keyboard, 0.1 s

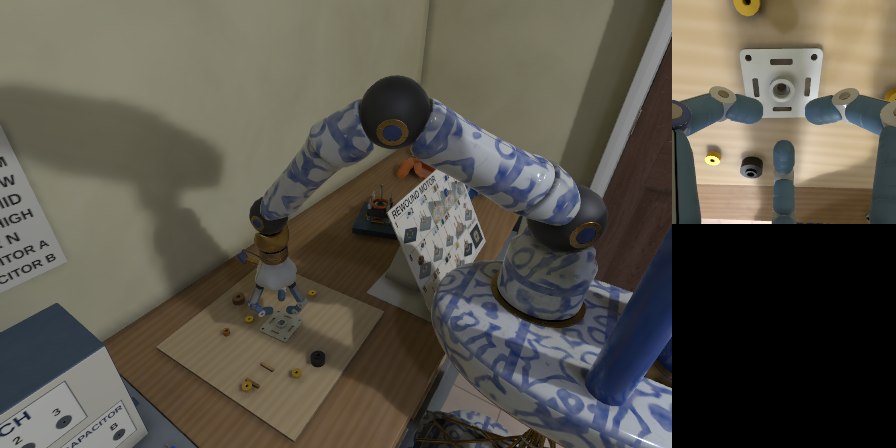R -130 615 618, 0 100 1, 85 -1 53, 36, tips 0 -26 133, 22 13 132, -23 13 132. Base. Camera 681, 0 53 85, 100 0 0

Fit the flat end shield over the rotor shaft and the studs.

> f8 s1
